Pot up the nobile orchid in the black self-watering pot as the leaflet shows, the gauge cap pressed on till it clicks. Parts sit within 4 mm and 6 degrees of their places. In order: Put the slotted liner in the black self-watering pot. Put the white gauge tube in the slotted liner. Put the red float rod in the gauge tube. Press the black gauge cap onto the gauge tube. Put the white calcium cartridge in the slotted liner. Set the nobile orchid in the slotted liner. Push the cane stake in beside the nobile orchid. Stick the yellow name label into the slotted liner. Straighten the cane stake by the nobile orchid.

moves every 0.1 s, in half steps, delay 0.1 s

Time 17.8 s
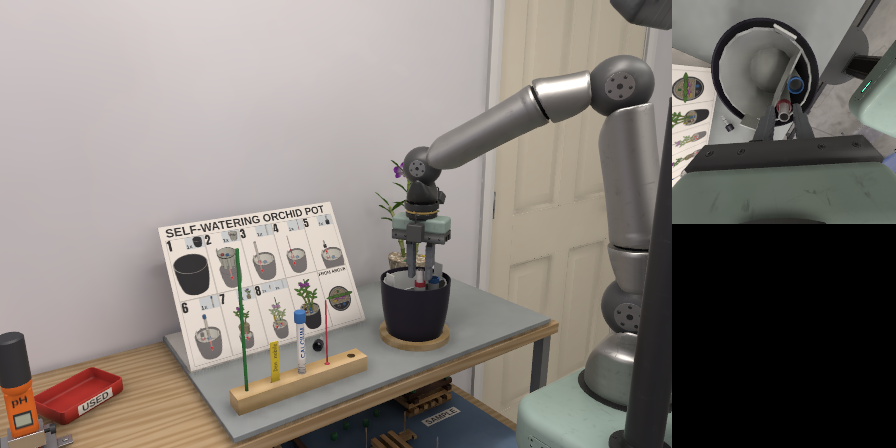C515 R541599513500600500589500454025e616504478

R497452497500502500496
R478438484500508500500
R453438468500514500500
R426460449500522500500
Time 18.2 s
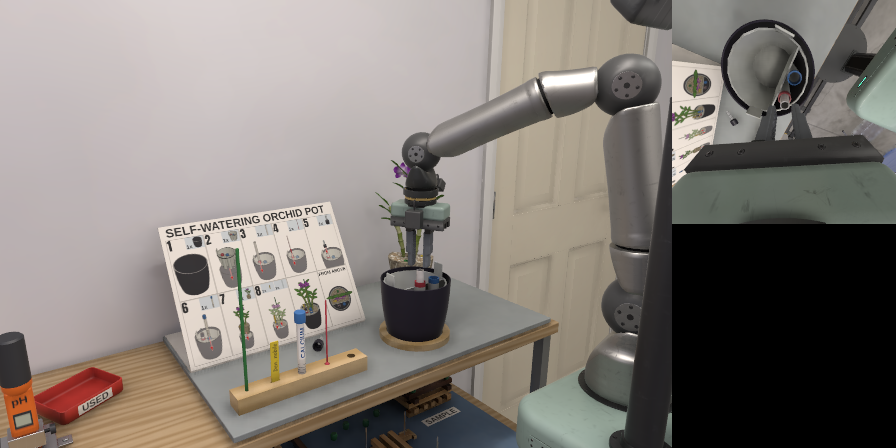C515 R538588511500600500587500450021e617503477

R408486438500528500500
R398498431500530500500
R400498430500530500500
R400498430498530501500
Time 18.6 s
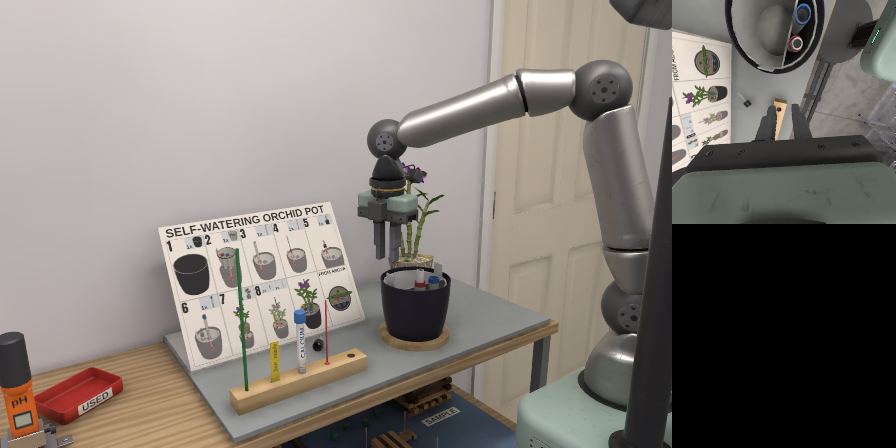C515 R517585497500600500574500433021e602507481

R402500434498530501500
R414506441500528500500
R431512451501522502500
R457518471501514502500
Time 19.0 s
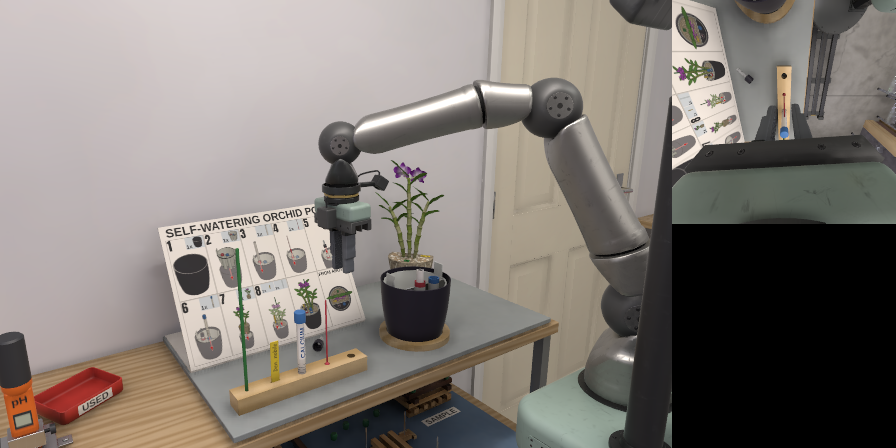C515 R497585483501600500558500419021e585515482

R479522487
R492514497498502501500
hold
R502500499
